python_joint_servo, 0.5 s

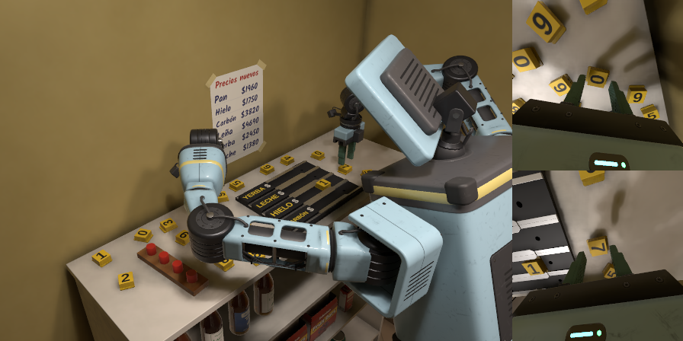R joints 145 28 -122 97 -62 73 45, 507 -152 50, 1 1 -100, 20 -98 -1, 44. L joints 114 50 -81 84 -89 101 89, 554 344 40, 0 -1 -100, 82 -57 0, 44. Torso joints 444. Base. Camera -335 820 766, 70 -50 -52, -59 -81 -1
right.servo_j([2.530, 0.492, -2.126, 1.685, -1.088, 1.278, 0.777])
right.gripper.move(0.044)
left.servo_j([1.994, 0.875, -1.413, 1.463, -1.559, 1.755, 1.557])
left.gripper.move(0.044)
torso.move(0.444)
base.move(0.000, 0.000, 0.000)

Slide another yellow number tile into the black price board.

right.servo_j([2.525, 0.495, -2.129, 1.691, -1.095, 1.271, 0.780])
left.servo_j([1.989, 0.875, -1.415, 1.466, -1.563, 1.749, 1.554])
